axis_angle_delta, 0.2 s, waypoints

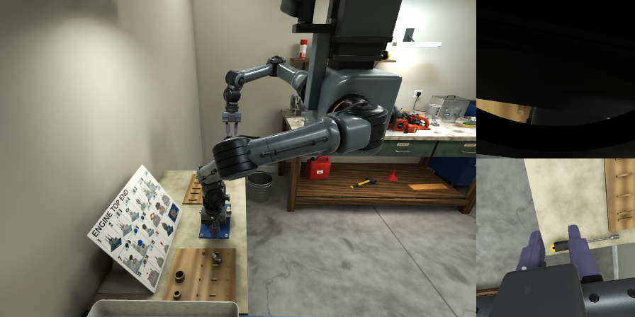R 399 -326 303, 0 26 -97, 100 0 0, 30. L 455 110 45, 0 0 -100, -100 -1 0, 9. Base. Camera 354 832 772, 1 -89 -46, -100 -1 0

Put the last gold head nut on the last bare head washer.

right position: 0.0 0.0 0.0
left position: 0.0 1.5 3.3; rotation: -0.01 0.01 -1.00 16.3; gripper: 0.6
base: 0.0 0.0 0.0
